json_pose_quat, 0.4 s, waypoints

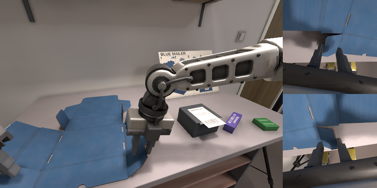R 353 -44 62, -1 19 -98, 6 -98 -19, 32. L 333 284 63, 2 -19 -98, 7 -98 19, 32. Base. Camera 130 -13 348, 89 -12 -44, -14 -99 0
{"right": {"position": [0.353, -0.044, 0.062], "rotation": [0.097, -0.995, -0.033, 0.003], "gripper": 0.032}, "left": {"position": [0.333, 0.284, 0.063], "rotation": [0.095, 0.995, 0.037, 0.005], "gripper": 0.032}, "base": [0.000, 0.000, 0.000]}

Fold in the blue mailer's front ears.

{"right": {"position": [0.351, -0.003, 0.085], "rotation": [0.224, -0.974, -0.034, 0.008], "gripper": 0.030}, "left": {"position": [0.335, 0.244, 0.086], "rotation": [0.225, 0.974, 0.033, 0.007], "gripper": 0.030}}
